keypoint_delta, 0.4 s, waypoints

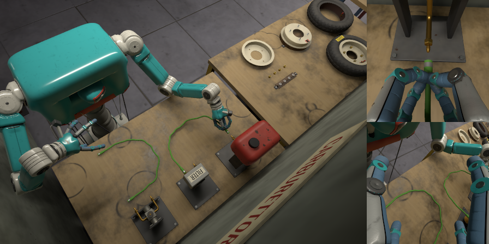R -287 856 328, 48 56 67, 78 8 -62, 126, tips 0 -73 123, 72 0 123, 0 72 123, -72 0 123. L 318 1064 467, 46 67 -58, -25 -53 -81, 2, tips 0 4 117, 6 0 117, 0 -11 121, -12 0 121. Base. Camera 1164, 9 90 42, 100 -9 0

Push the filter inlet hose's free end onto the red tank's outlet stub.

R500500500 L510500490500501502498496494t500482485i470500472m500536465r538500463 B500500500
